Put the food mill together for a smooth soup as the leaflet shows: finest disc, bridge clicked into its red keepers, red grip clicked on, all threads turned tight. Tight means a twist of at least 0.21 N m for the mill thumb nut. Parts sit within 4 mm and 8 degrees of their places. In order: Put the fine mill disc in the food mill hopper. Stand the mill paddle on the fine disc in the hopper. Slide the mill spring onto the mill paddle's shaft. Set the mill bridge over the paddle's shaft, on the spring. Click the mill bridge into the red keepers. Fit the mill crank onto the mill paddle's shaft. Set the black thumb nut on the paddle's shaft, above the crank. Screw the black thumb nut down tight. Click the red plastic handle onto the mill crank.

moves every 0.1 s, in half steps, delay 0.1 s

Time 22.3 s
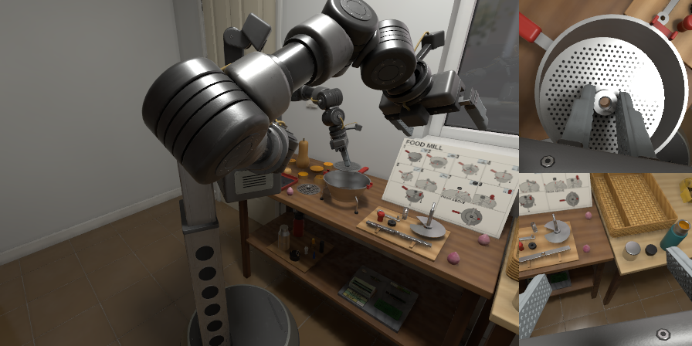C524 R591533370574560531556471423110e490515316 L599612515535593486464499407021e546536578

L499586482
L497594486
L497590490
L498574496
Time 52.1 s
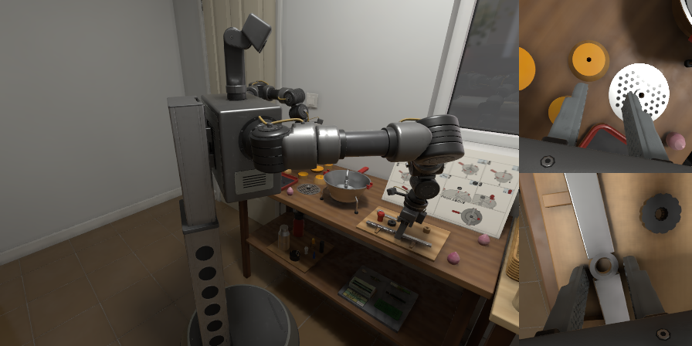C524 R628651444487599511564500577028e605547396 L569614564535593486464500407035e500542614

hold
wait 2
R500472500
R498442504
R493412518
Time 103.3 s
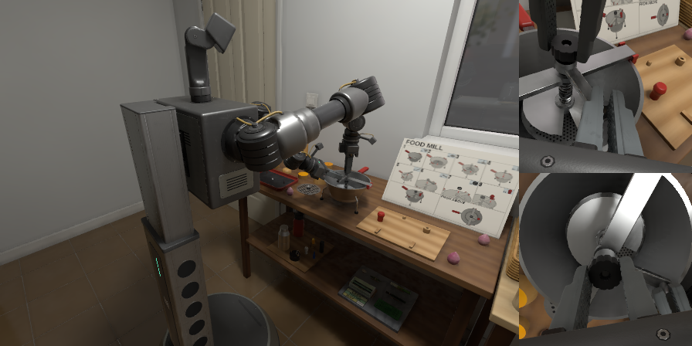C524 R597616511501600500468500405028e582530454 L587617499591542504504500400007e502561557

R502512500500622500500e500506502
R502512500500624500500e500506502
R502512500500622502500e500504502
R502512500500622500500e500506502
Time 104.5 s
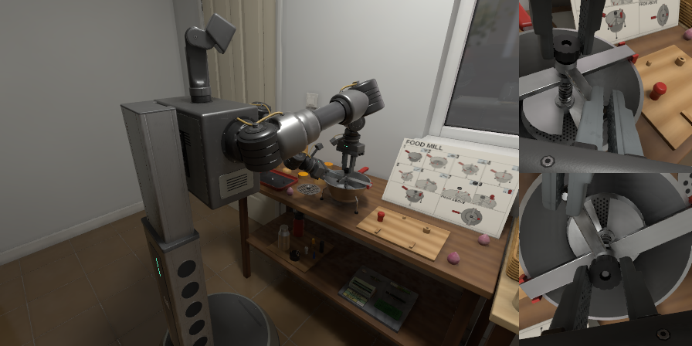C524 R597616511501600500451500587028e582531454 L587617499591542504504500400007e502562557

R502504500500492502500
R500502500500488500500
R500500500500492500500
hold
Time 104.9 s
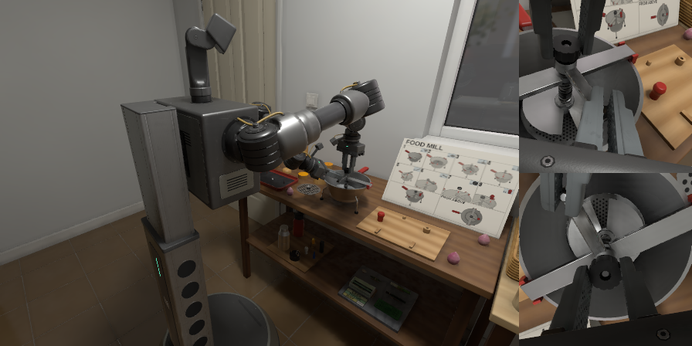C524 R597616511500600500448500586028e583531454 L587617499591542504504500400007e502562557

hold
R500500500500500500510
R500500500500500500509
hold
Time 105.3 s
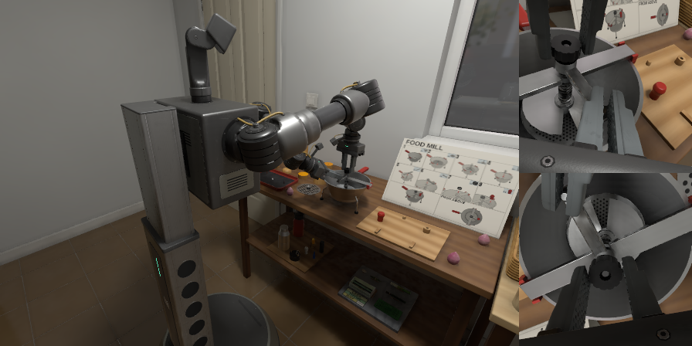C524 R597616511500600500448500585038e583531454 L587617499591542504504500400007e501562557

hold
R500500500500492500500
R500500500500454500500
R500500502500410500500
R500502502500386500500e490474505
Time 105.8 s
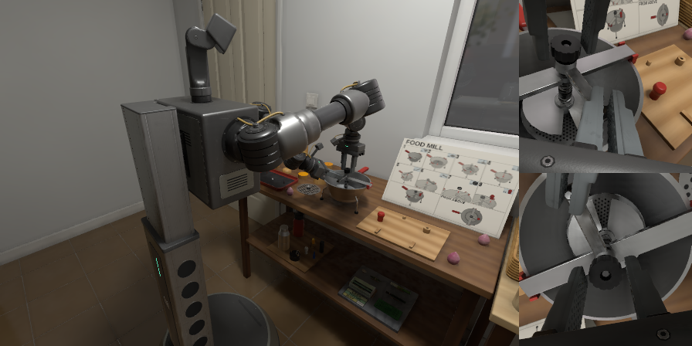C524 R597616511500600500439500579037e583531454 L587617499591542504504500400007e501562557

R500502500500382500500
R500500500500380500500
R500500500500380500500
R500498500500382500500e494488502
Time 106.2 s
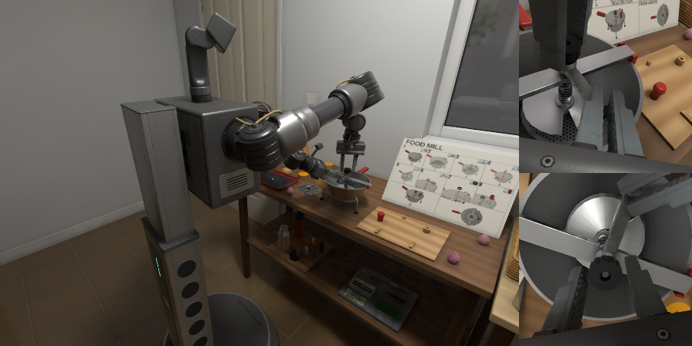C524 R597616511500600500401500510037e581526454 L587617499591542504504500400007e502561557

R500500500500382500500e498496500
R500500500500382500500e500500500
R502500500500380500500e498498502
R500500500500380500500e500500500
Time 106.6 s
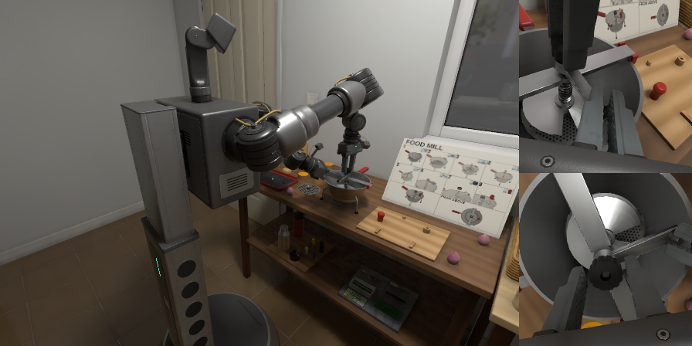C524 R597616511500600500432500427037e580524455 L587617499591542504504500400007e502562557

R500500500500380500500e500500500
R500500500500380500500e502504500
R500500500500382500500
R500500500500382500500e500498498
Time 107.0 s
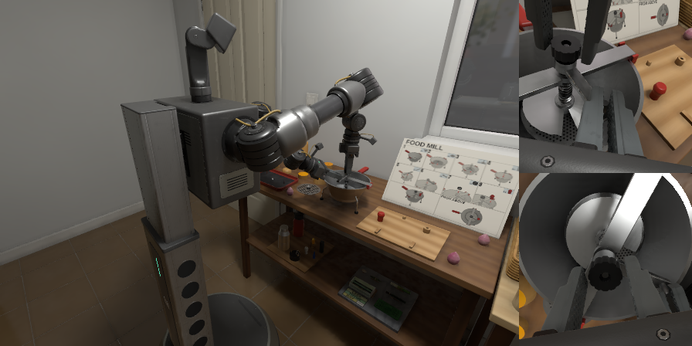C524 R597616511500600500499500400037e580524455 L587617499591542504504500400007e502562557

R500500500500380500500e502502498
R500500500500382500500e502504498
R500500502500380500500e500500498
R500500500500380500500e502502498
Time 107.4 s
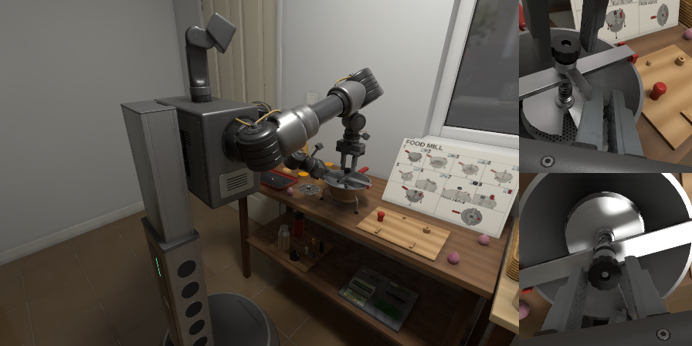C524 R597616511500600500572500431037e580524455 L587617499591542504504500400007e502561557

R500500500500380500500
R500500500500382500500e498496502
R500500500500380500500e500500500
R500500500500380500500e504506498
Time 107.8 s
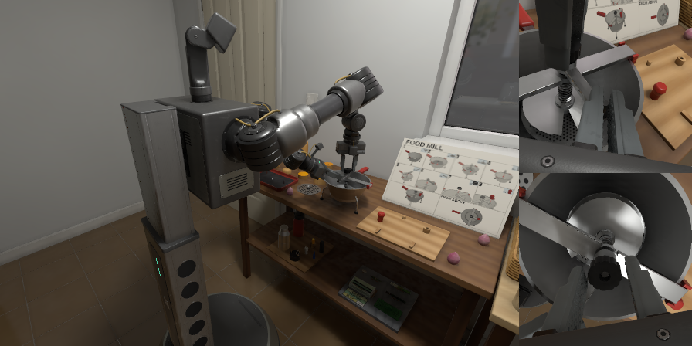C524 R597616511500600500600500506037e580523455 L587617499591542504504500400007e502562557

R502500500500380500500
R500500500500380500500e500500500
R498500500500382500500
R498502500500380500500
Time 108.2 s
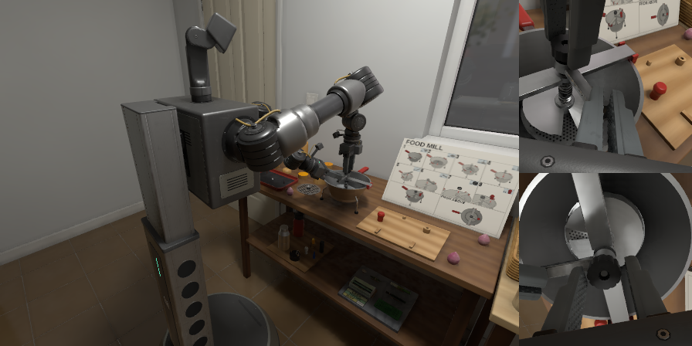C524 R597616511501600500563500578037e580523455 L587617499591542504504500400007e502562557

R502500500500388500500
R500500500500426500500
R500498500
R500500500
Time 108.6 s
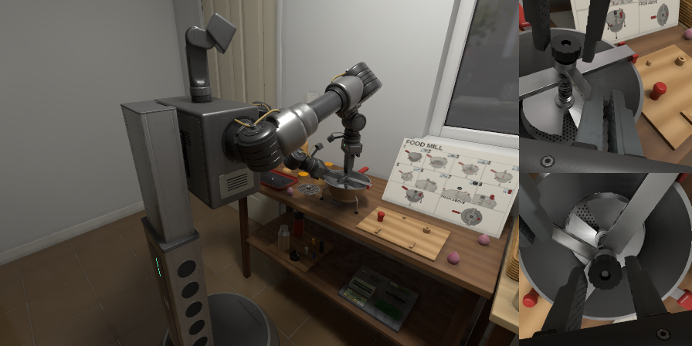C524 R597616511500600500494500600037e578520455 L587617499591542504504500400007e502562557

R502500500500500500480
R500500500
hold
hold
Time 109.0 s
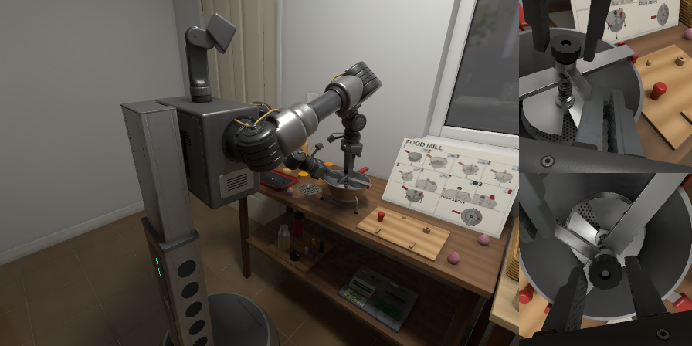C524 R597616511500600500493500600036e578520456 L587617499591542504504500400007e502562557

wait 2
R500502500
R500506500
R500510500500508500500
R500512500500548500500
R500512500500590500500
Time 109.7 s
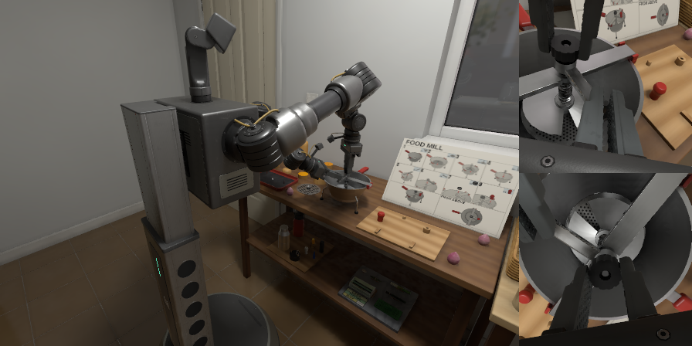C524 R597616511500600500495500600028e578520456 L587617499591542504504500400007e502562557

R500512500500614502500
R500512500500622502500
R500512500500624502500
R500512500500624502500
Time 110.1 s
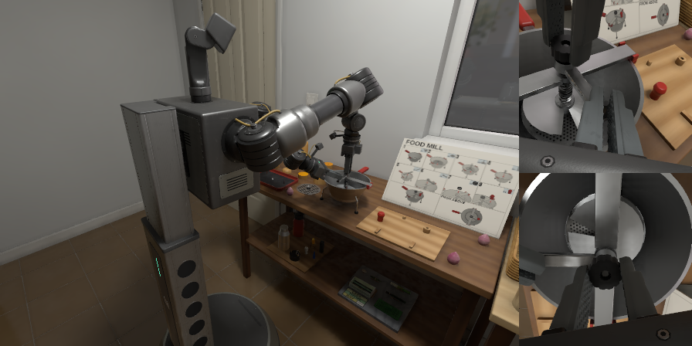C524 R597616511501600500560499580028e580525455 L587617499591542504504500400007e501562557

R502512500500622502500
R502512500500622500500e508524497
R502512500500622500500e504516500
R502512500500624500500e502508500
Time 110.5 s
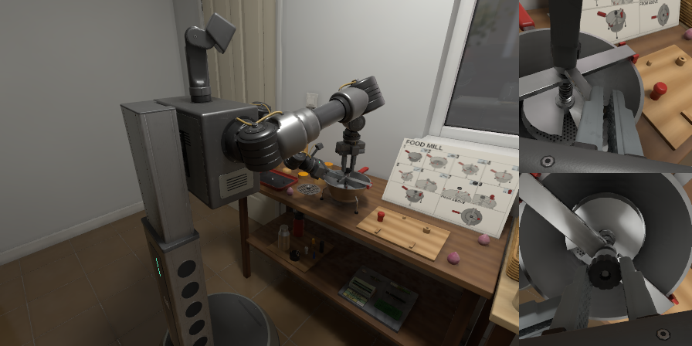C524 R597616511501600500600499509028e582530454 L587617499591542504504500400007e501562557

R502512500500624502500e500504502
R502512502500622502500e500506502
R502512502500622500500e500508502
R502512502500622500500e498506506
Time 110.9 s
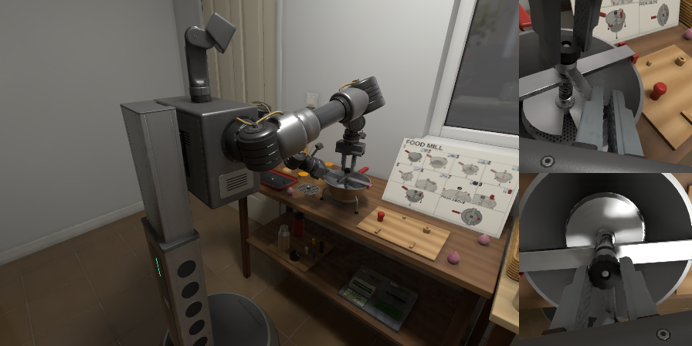C524 R597616511501600500573500432028e582530454 L587617499591542504504500400007e502562557

R502512502500624500500e500506502
R502512500500622502500e502508500
R502512500500624502500e500508504
R502512500500624502500e500506502
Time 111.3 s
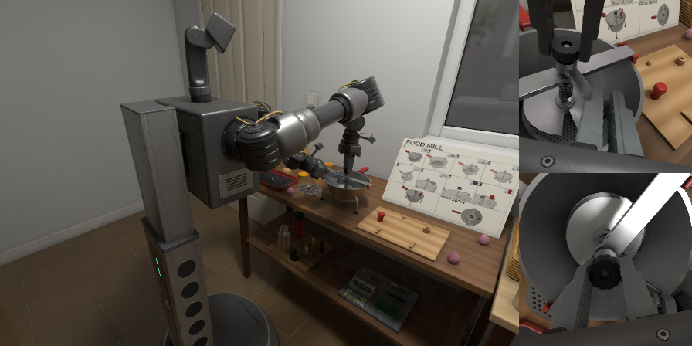C524 R597616511501600500499500400028e582530454 L587617499591542504504500400007e502562557

R502512500500622500500e500504502
R502512500500622500500e500504502
R502512500500624500500e502508500
R502512500500622502500e502508500
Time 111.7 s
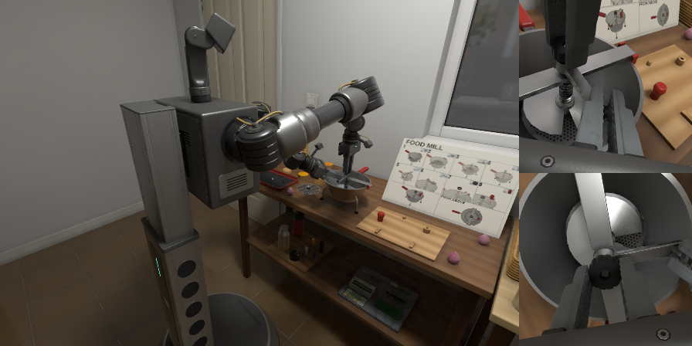C524 R597616511501600500425501434028e582529454 L586617499591542504504500400007e502562557

R502512500500622502500e502508500
R502512500500624502500e502510502
R502512500500624502500e502508500
R502512500500622502500e502510502
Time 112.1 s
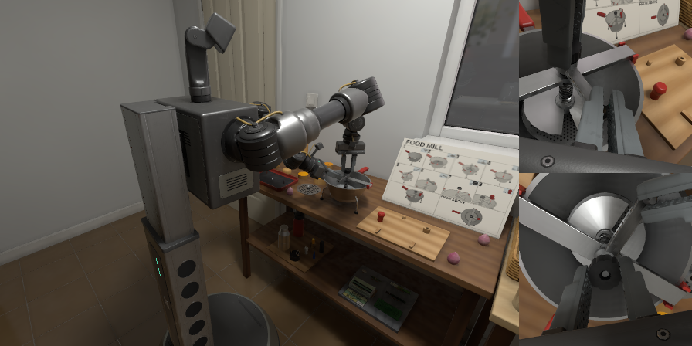C524 R597616511501600500401501513028e582530454 L586617499591542504504500400007e501562557

R502512500500622502500e500508504
R500512500500614502500e504514500
R500512500500576502500
hold
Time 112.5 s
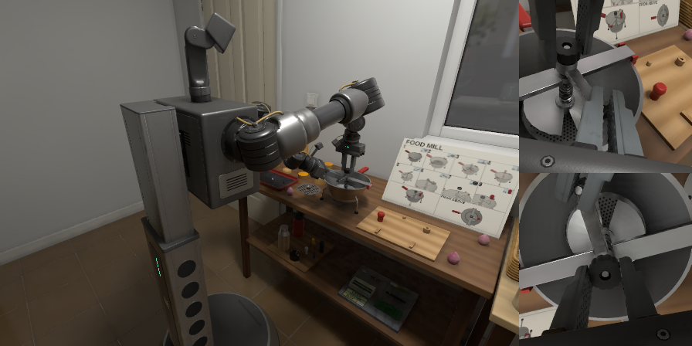C524 R597616511501600500441500581028e582531454 L586617499591542504504500400007e501562557

R500506500500500502500
R500502500500488502500
hold
hold
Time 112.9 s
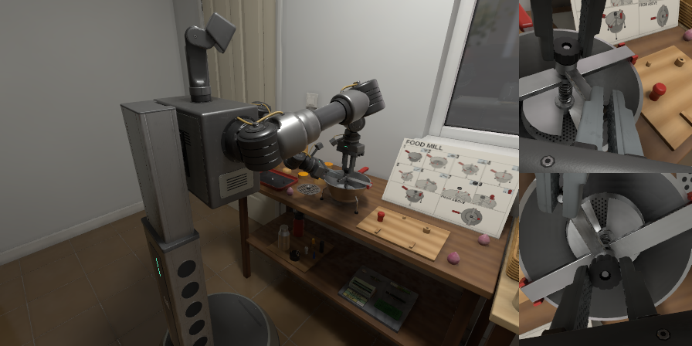C524 R597616511501600500450500586028e583531453 L587617499591542504504500400007e502561557

R500502500498498500500
hold
hold
R500502500500500502510
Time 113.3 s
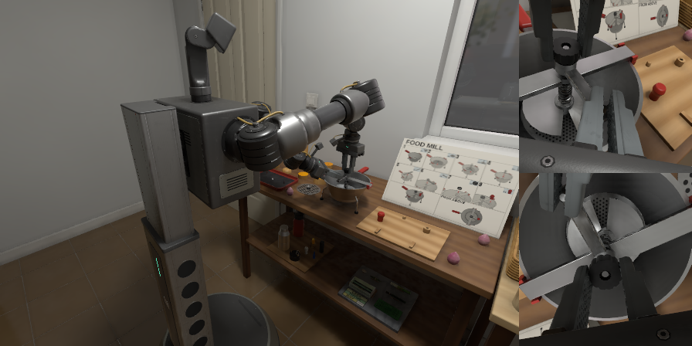C524 R597616511501600500448500585028e583531454 L587617499591542504504500400007e502561557

hold
hold
hold
R502500500498476500500
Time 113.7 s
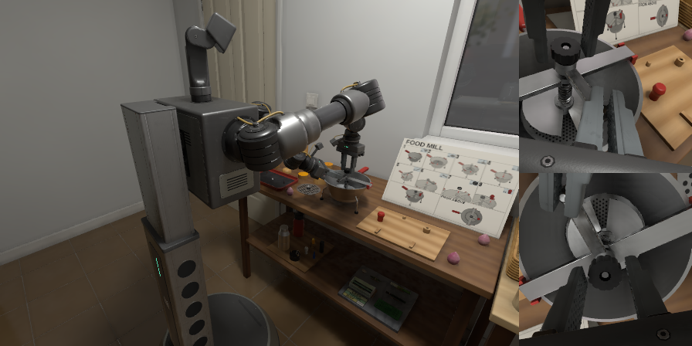C524 R597616511500600500448500585038e583531453 L587617499591542504504500400007e502561557

R502500500498432500500
R500498500500396500500
R500500500500382500500e488470505
R500500500500382500500
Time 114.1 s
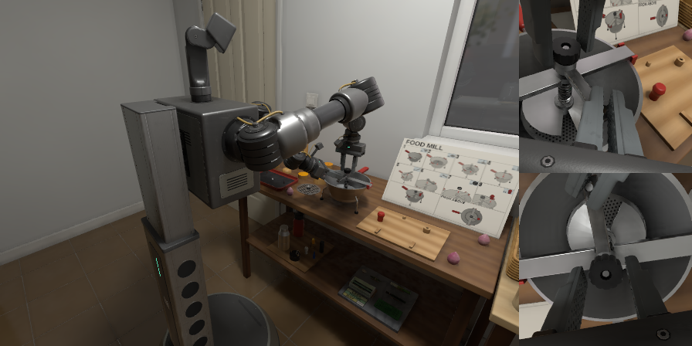C524 R597616511500600500419500558038e582529454 L587617499591542504504500400007e502561557

R500500500500382498500
R500500500500382500500e496488500
R502500500500382500500e500498500
R502500502500382500500e500500500
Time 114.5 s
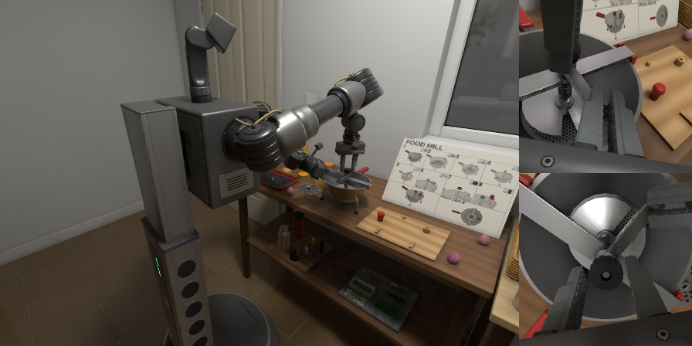C524 R597616511501600500402501480038e580524455 L587617499591542504504500400007e502561557

R500500502500380498500e500498500
R500500500500380498500e500498500
R500500500500380498500e502500498
R502500500498382500500e500500498
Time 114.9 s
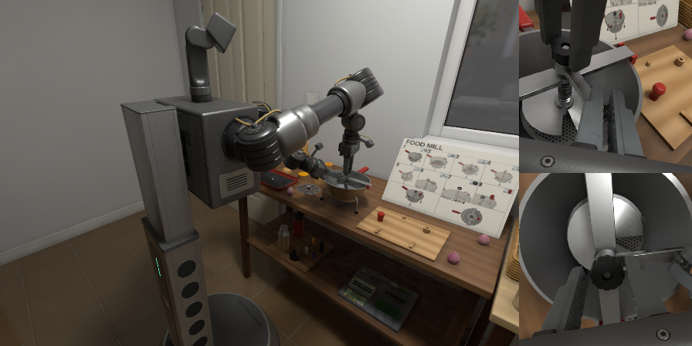C524 R597616511501600500457501410038e580524454 L587617499591542504504500400007e502561557

R500500500498380500500e500500500
R500500500500380500500e502500498
R500500500500382500500e502498496
R500500500500382498500e500496498
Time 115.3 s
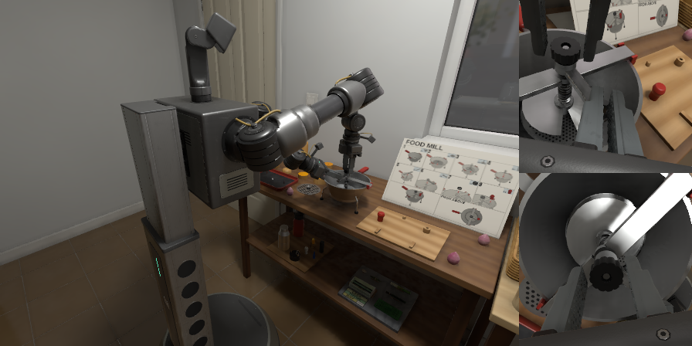C524 R597616511501600500528500404038e580524454 L587617499591542504504500400007e502561557

R500500500500380498500e502502500
R500500500500380500500e504504496
R502500500498382500500e500502500
R502500500500406500500
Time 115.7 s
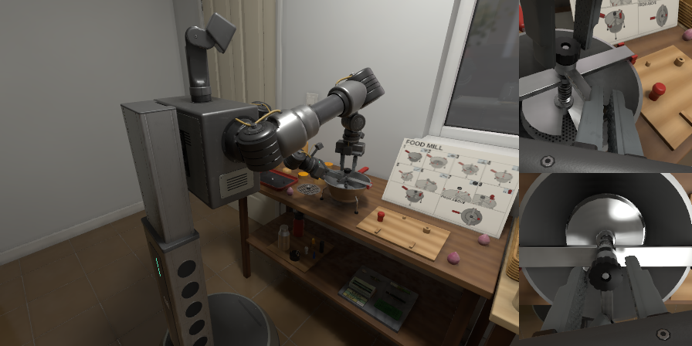C524 R597616511501600501593500464038e580524454 L587617499591542504504500400007e502561557

R500500502500448500500
hold
hold
R500500500500500500480
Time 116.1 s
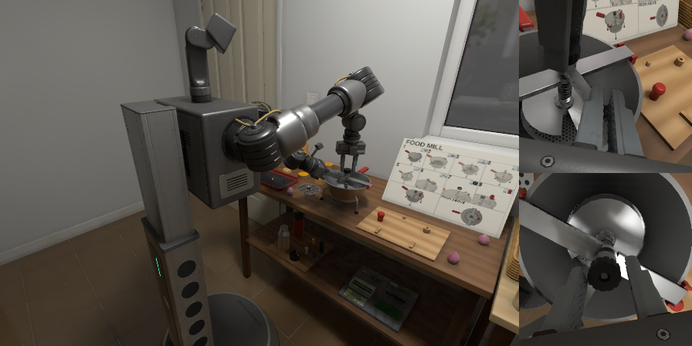C524 R597616511501600501600500496038e580523454 L587617499591542504504500400007e502561557

hold
hold
R502500500500502500500
R502504500
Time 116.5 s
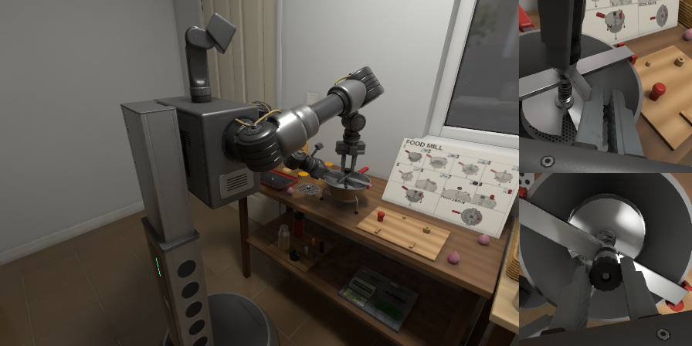C524 R597616511501600501600500497029e580523454 L587617499591542504504500400007e502561557

R502510500
R502512500500526500500
R502512500500570500500
R502512500500604500500
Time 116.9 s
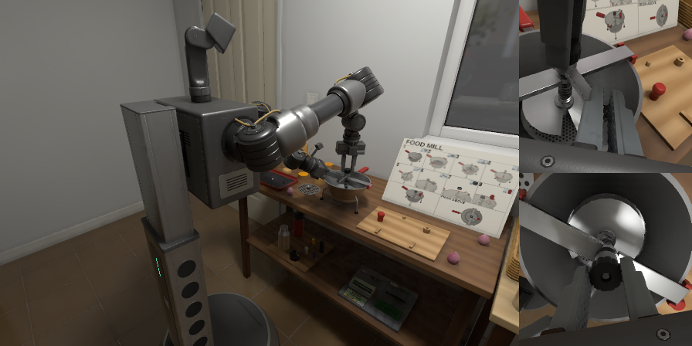C524 R597616511501600501600499491029e580524454 L587617499591542504504500400007e502561557

R502512500500620502500
R502512500500622502500
R502512500500624502500e506524502
R502512500500622500500e502512502
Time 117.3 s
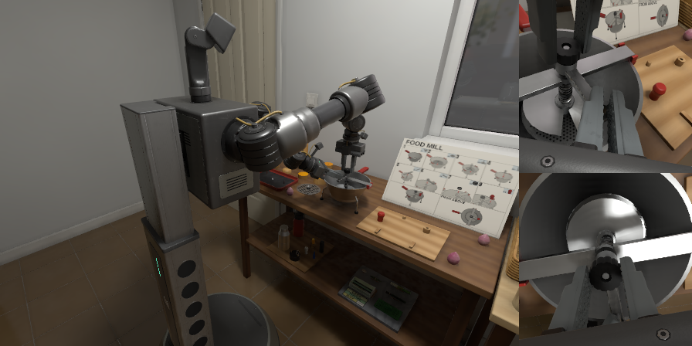C524 R597616511501600501557500418029e583530453 L586617499591542504504500400007e501562557

R500512500500622500500e500506502
R500512500500604502500e500508504
R500512500500566502500
R500512502498536502500
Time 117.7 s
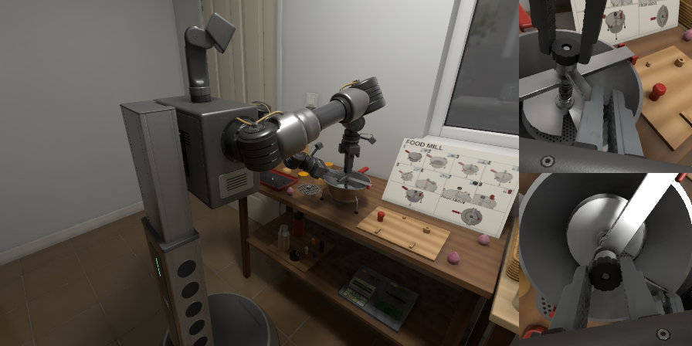C524 R597616511502600501492501400029e583530453 L586617499591542504504500400007e501561557

R500512502498524502500e496502506
R500512502498524500500e494496506
R500512502500524500500e498500504
R500512502500524502500
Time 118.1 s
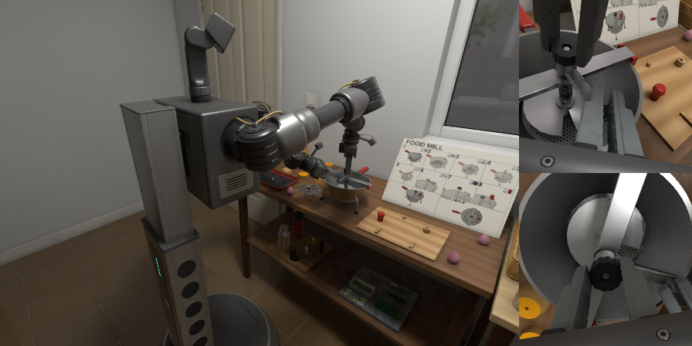C524 R597616511502600501471501404029e582529453 L586616499591542504504500400007e501561557

R502502502500496500500 L502502502500500500500
hold
L502502502
hold
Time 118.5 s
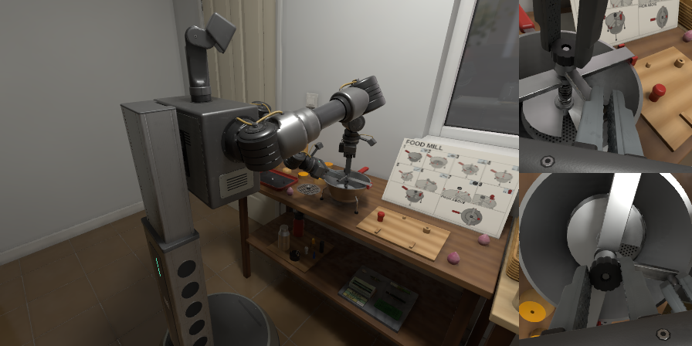C524 R597616511501600501469501405029e582529453 L587616499591541504504500400007e502561557

hold
R502502500500516500500
R502502500500528500500
R502502500500524500500
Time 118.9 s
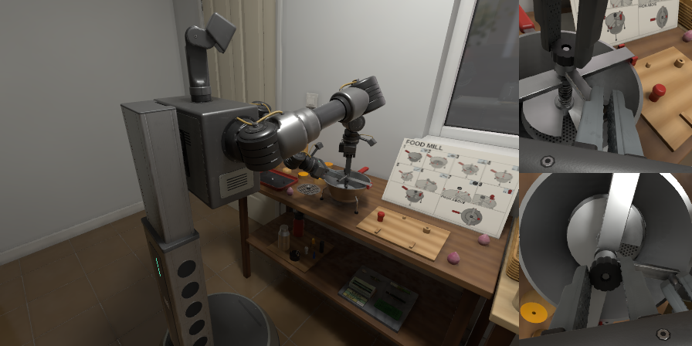C524 R597616511501600501463501407029e582529453 L587616499591541504504500400007e501561557

R502502502500512500500
hold
hold
hold
R500502502500518498500e498496500
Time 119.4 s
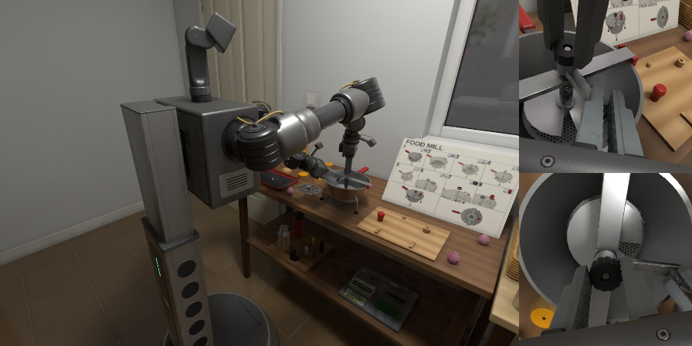C524 R598616511501600500457501410029e583530453 L587616499591541504504500400007e501561557

R500502502500530500500
R500502502500526500500e496494502
hold
R500502502
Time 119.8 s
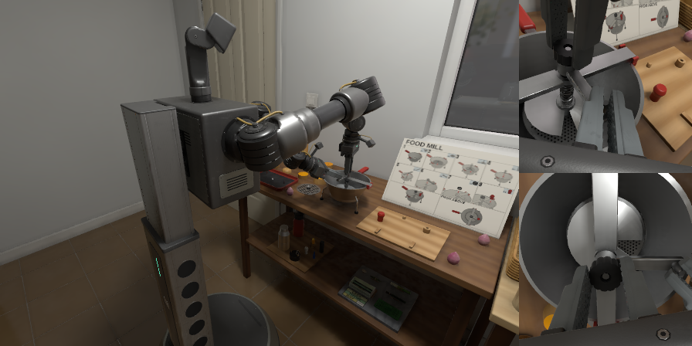C524 R598616511501600500445501416029e582529453 L587616499591541504504500400007e501561557

hold
hold
L500500500
hold
hold
hold
L500500500
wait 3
R500502502502500500514 L500500500500500500518
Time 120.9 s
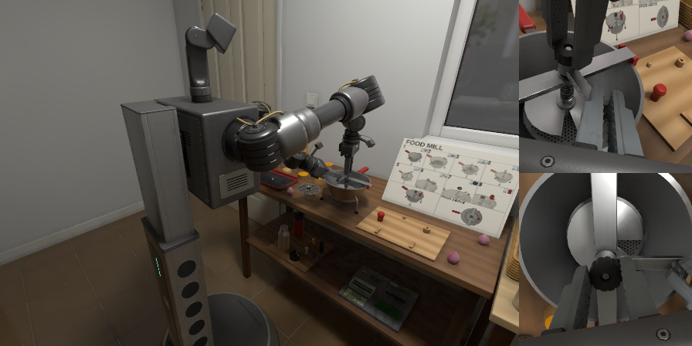C524 R598616511501600500444501417029e582529454 L586616499591541504504500400007e501561558

hold
hold
hold
hold
